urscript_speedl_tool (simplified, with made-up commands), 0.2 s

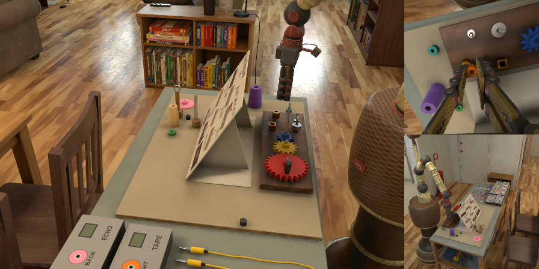R 290 605 1228, -2 100 1, -33 1 -94, 17. Base. Camera 751, 0 53 85, 100 0 0

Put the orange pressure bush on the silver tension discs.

speedl(in_tool([0.169, 0.161, 0.030, -0.01, 0.01, 0.00]), a=5)
rq_move(235)
set_base([0.000, 0.000, 0.00])
